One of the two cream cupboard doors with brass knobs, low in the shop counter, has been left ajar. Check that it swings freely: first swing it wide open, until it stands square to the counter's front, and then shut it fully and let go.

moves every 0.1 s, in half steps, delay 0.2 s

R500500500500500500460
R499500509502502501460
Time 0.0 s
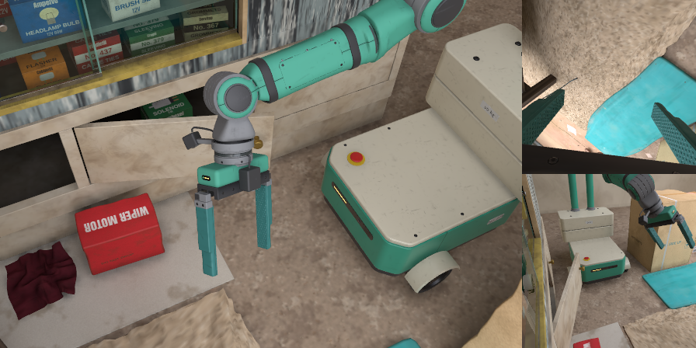C553 R502720369507580440566542562128e581644457

R500502524503506502464
R499506550505514503500
R498510579507522507500
R499510597510528510500
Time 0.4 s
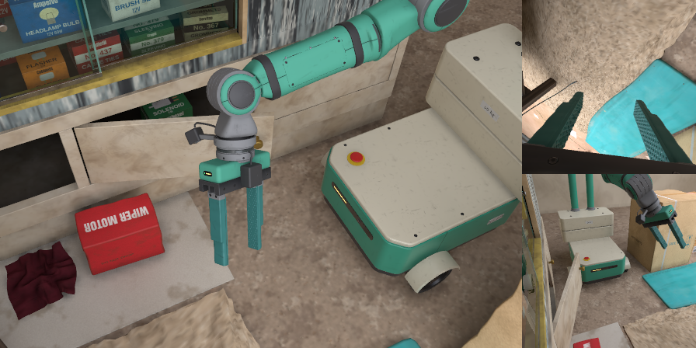C553 R502721377501581442570541559075e585645460

R497512605512530511500
R497512610512530511500
R498512611512528511500
R497512610512530511500
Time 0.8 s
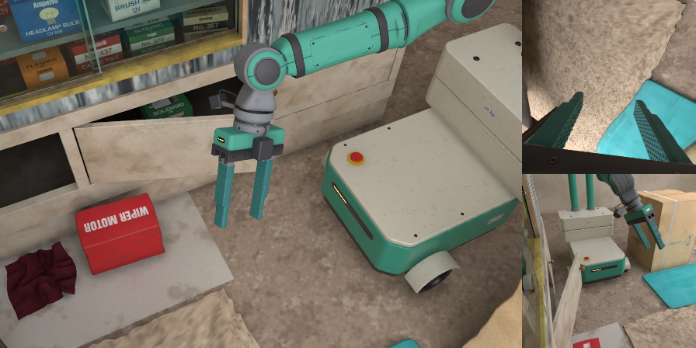C553 R502723400483585450578543546075e601644467

R498512608512530511500
R498510611512530511500
R500510612512530511500
R501512610513530509500
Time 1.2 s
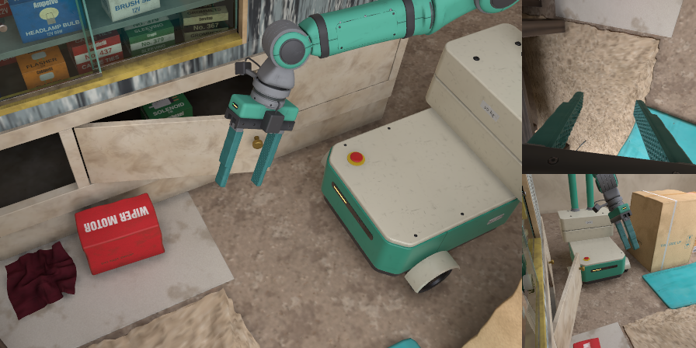C553 R501725423467587463583546532075e615642471

R498510611513530509500
R498510611512530511500
R500510612514530512500
R501510613514530512500
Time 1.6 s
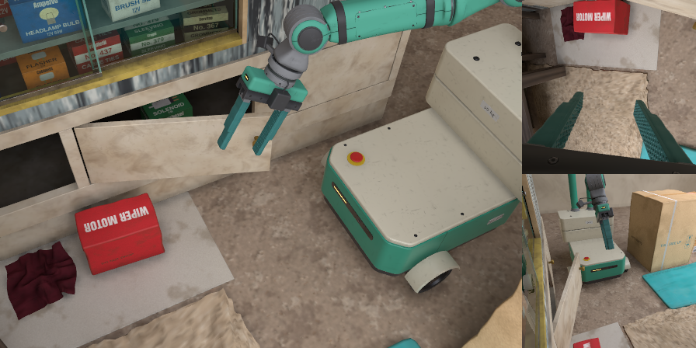C553 R501728447454586479585549518075e625639472

R501508613512530511500
R501508613512530511500
R503510612513530509500
R504510610513530509500e508498481
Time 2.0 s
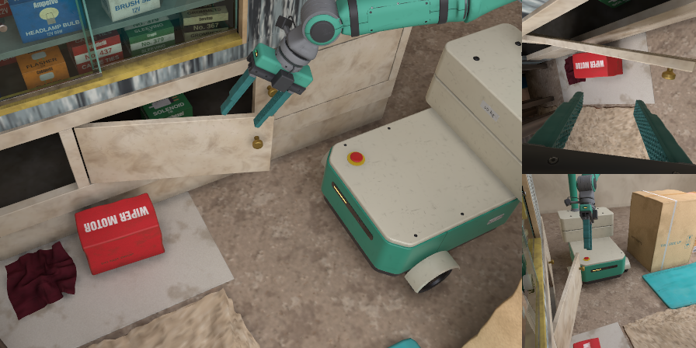C553 R501729468446584495584555506075e631637469

R502506606512528511500
R503504587510524510500
R501502562508518506500
R500502534
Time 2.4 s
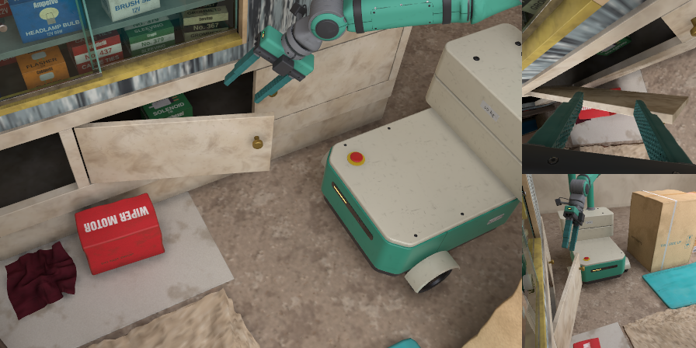C553 R502731490441580513580560494075e632636465

R501502513502504501500
hold
hold
R500502500
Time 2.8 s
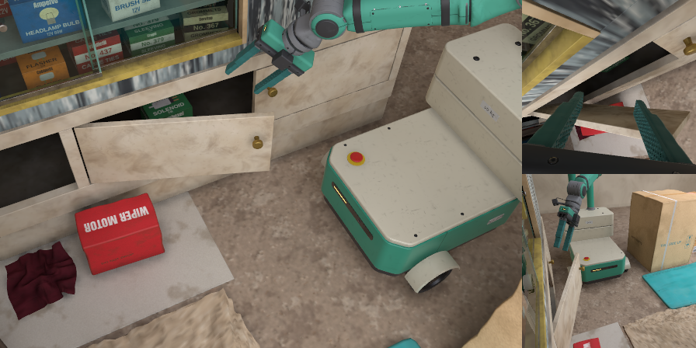C553 R502731494440578517578561491075e631637463

R500512500
R503526500
R505552493500498500500
R508570486500496500500
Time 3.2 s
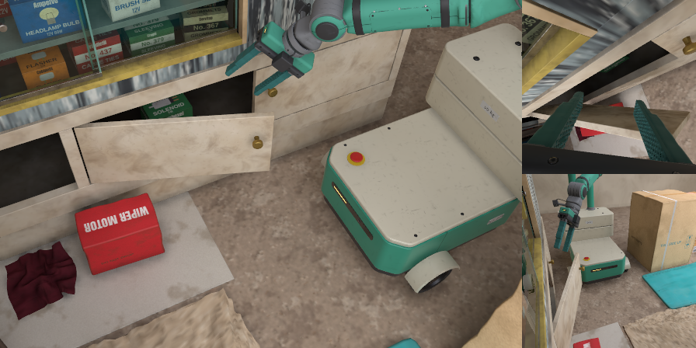C553 R503735494440578517578561491075e631637463

R509562470500494500500
R511540456501490498500
R513518443501488498500
R512506430498484499500
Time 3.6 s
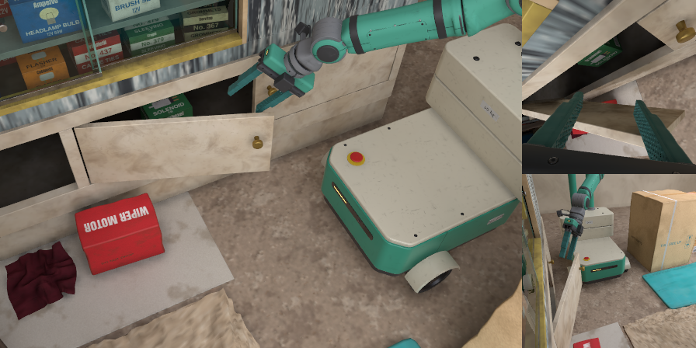C553 R504746487440579514579561496075e627638462

R509500411498480499500
R506500394500474500500
R500500385500472500500e505498511
R494500383500470500500
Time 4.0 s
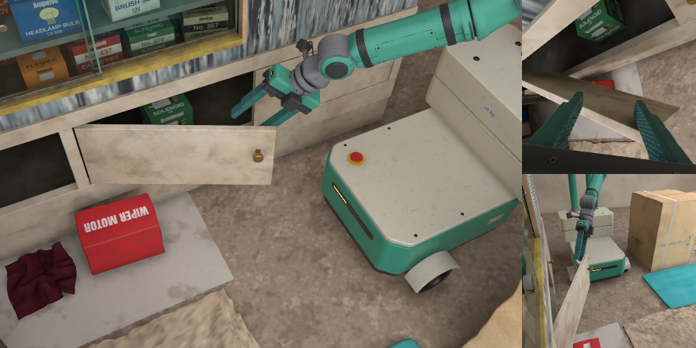C553 R506747467439579505579561509074e630637462

R485500385499470502500
R480500386499470502500
R474500387498472499500
R471500387498474499500
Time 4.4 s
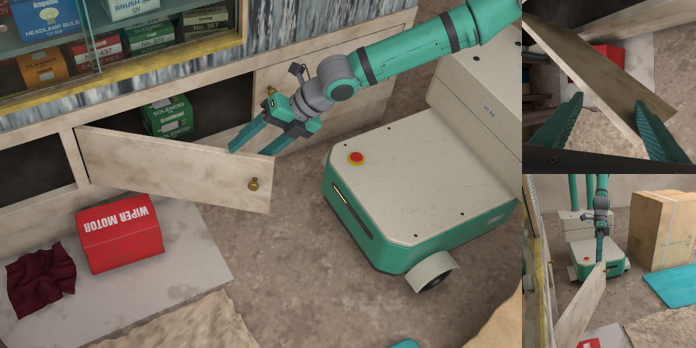C553 R503747446438578493575562524075e628638464

R466500391499476502500
R463500392499476502500
R457506394499478502500
R453510396499480502500
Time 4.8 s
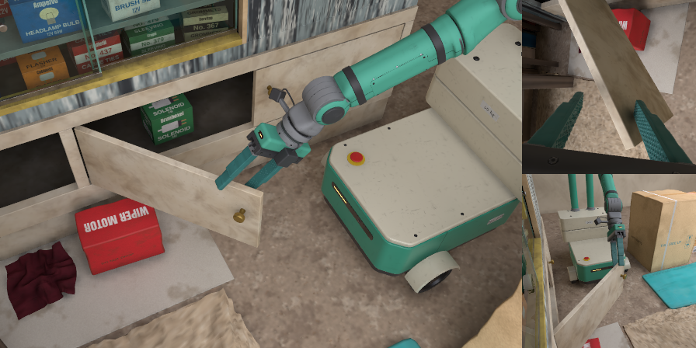C553 R495747419440578481569562538075e617641463

R449516401497484500500
R444520405497484500500
R439524409499484502500
R434524413499486502500
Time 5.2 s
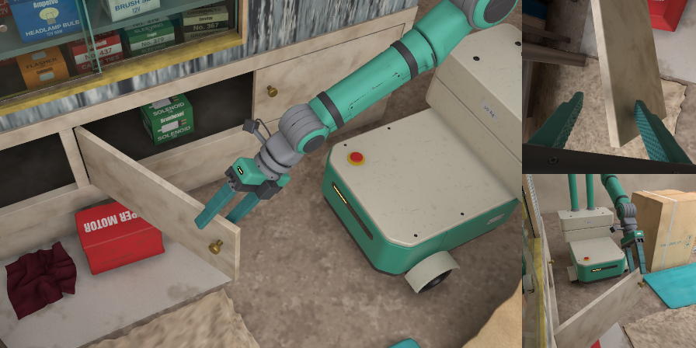C553 R484751399442577473563563546075e599644460

R431522418498486499500
R429518424498488499500
R429510434497490500500
R434506444497490500500
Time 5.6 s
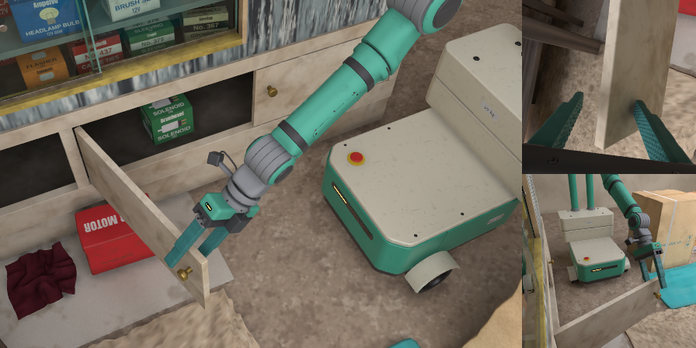C553 R471755384444576468558564550075e572643454

R443502456500492500500
R452500467500494500500
R466500479500494500500
R476500488
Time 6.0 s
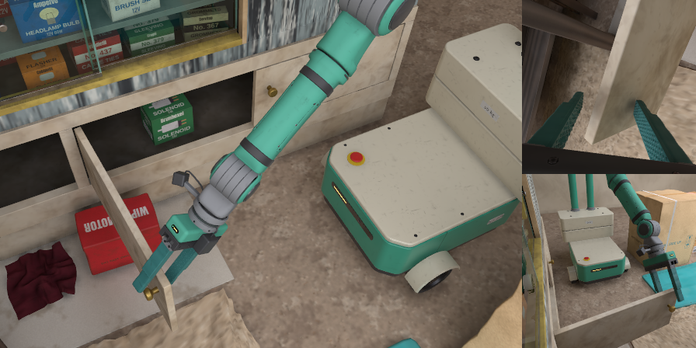C553 R458756374445576464555565553075e553636444

hold
hold
R501500498
hold
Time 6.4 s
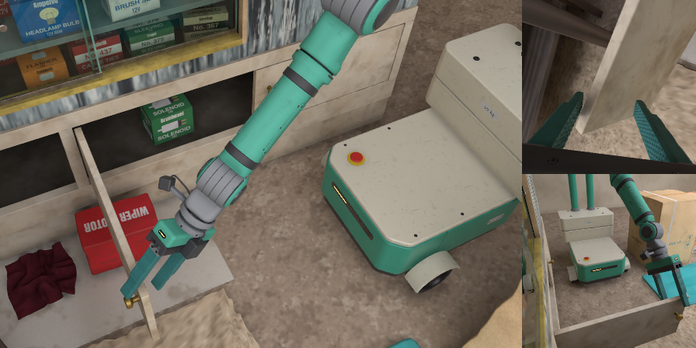C553 R456756372446576463554565554075e548634441

R500500500
R509500504
R519500508500502500500
R536500518
R551500528500504500500
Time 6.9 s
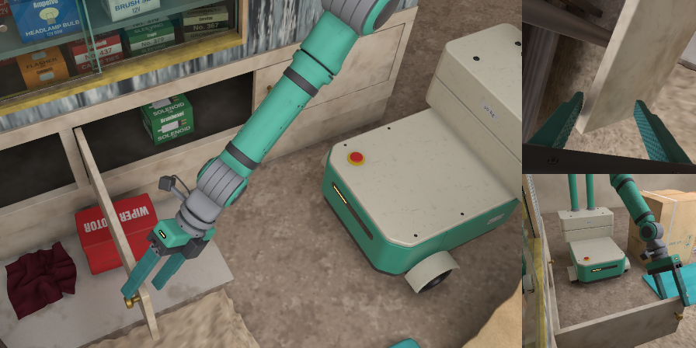C553 R457756372446576463554565554075e551635443

R572502540501506498500
R582500550501508498500
R591500559501510498500
R591500566500512500500
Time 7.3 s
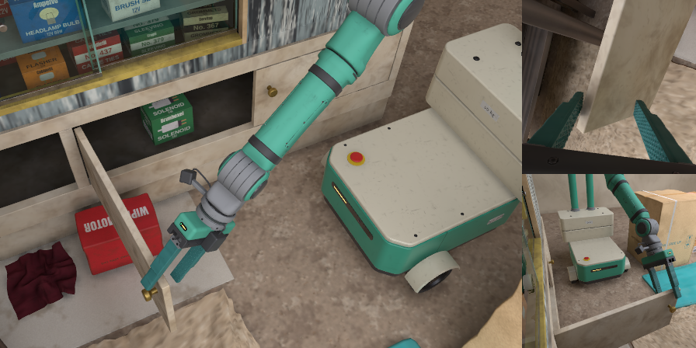C553 R471756381445576466557564552075e570642453

R587500571500512500500
R584500576501514498500
R580500580501516498500
R578500584501516498500
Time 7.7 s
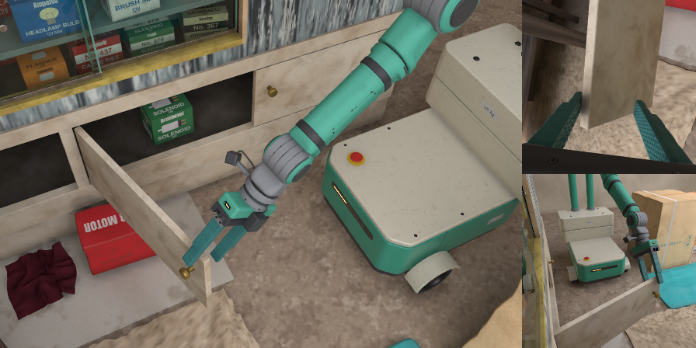C553 R488755393443577470561563547075e596645460

R570500588503518500500
R565500592503520500500
R562500597500520500500
R557500601500522500500
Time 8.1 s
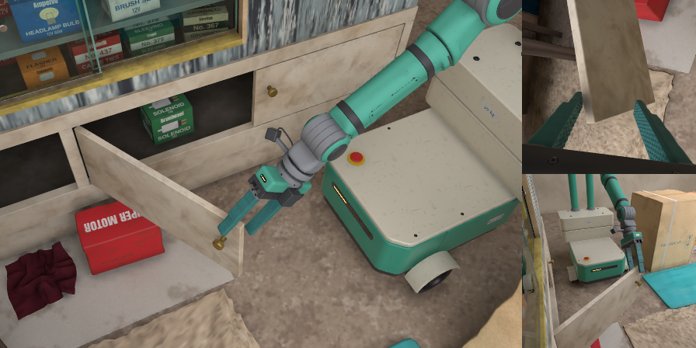C553 R504755411441578478568562540075e617642463

R550500603501526498500
R544500604501528498500
R537500608503528500500
R531500612502530501500
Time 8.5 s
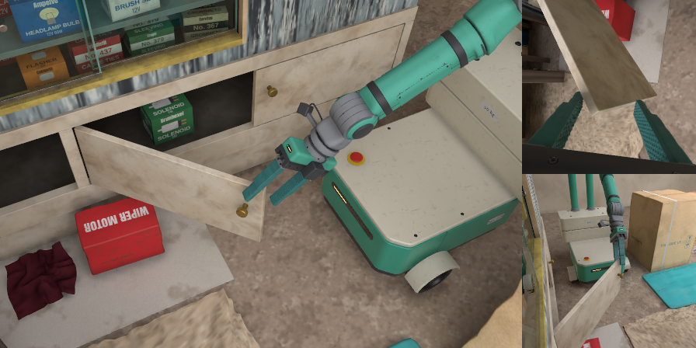C553 R516755435439579490575561526075e631637463

R523500614500534500500
R518502615500536500500
R506500617502536501500
R500500619503536500500e492502477
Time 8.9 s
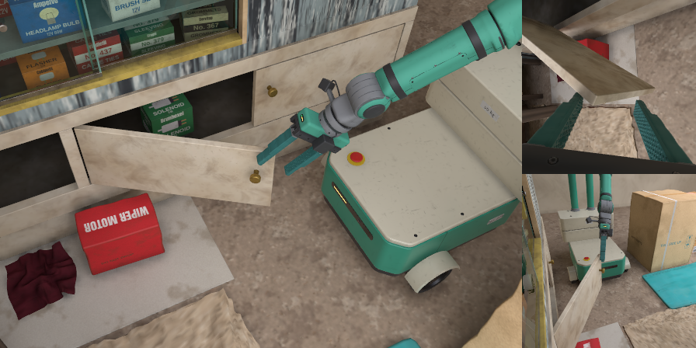C553 R522755459438579504579561508075e637634459

R489498617500536500500
R483500612500534500500
R478500604502530501500
R476500593502524501500
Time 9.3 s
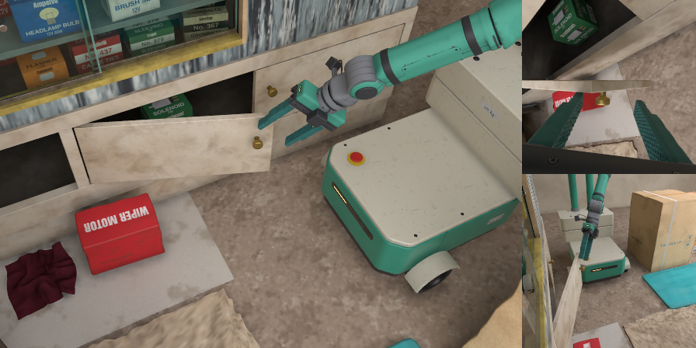C553 R521755481441579518578561490075e634636456

R476498580502520501500
R475498568502516501500
R477500554503512500500
R479500544501510498500
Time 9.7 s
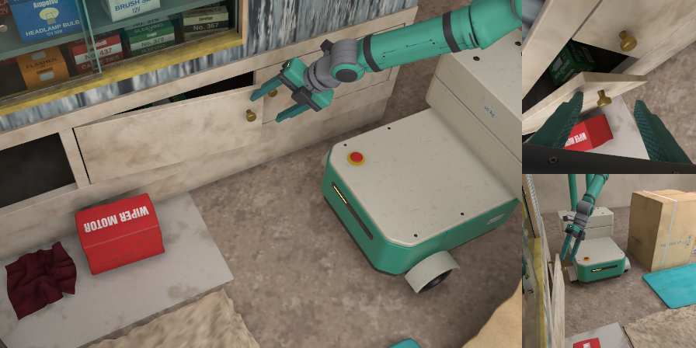C553 R516755500444578528575562477075e626639456

R485500531
R491500520500504500500
hold
R498498503
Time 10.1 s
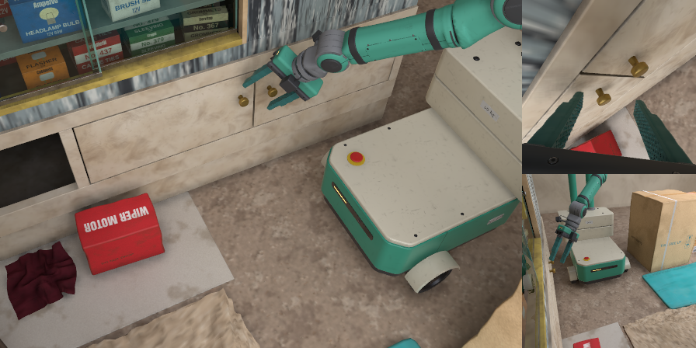C553 R512755509446578532574562473075e621640457

hold
hold
R508486489
R519470477e538488487
R536452459e562478475
